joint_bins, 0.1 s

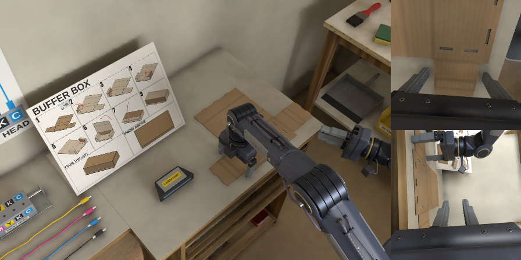R joints -13 33 -9 138 -19 -74 78, 499 -79 127, 91 42 0, -1 1 100, 26. L joints -11 60 -5 50 -16 74 105, 641 133 12, 0 0 -100, -100 -2 0, 108. Torso joints 412. Base. Camera 212 695 1096, 45 -40 -80, -66 -75 2

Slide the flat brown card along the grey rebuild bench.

128 128 128 128 128 128 128 61 128 128 128 128 128 128 128 194 128 128 128 128
